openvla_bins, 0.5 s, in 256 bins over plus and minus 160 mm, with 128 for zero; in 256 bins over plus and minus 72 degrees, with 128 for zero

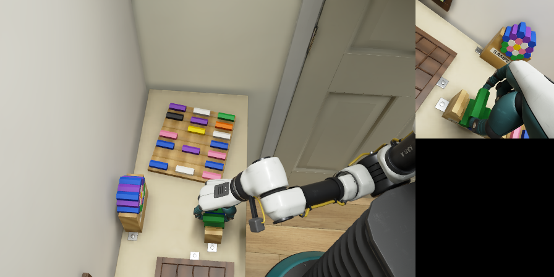R 14 196 978, -3 57 82, -100 -7 1, 32, tips 15 14 124, 15 78 125, 6 44 64, -10 43 57, -22 41 52. Camera 1040, 2 -53 -85

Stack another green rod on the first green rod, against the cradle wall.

131 133 131 128 127 128 45 128 128 128 128 128 128 128 128 128 128 128 128 128 128 128
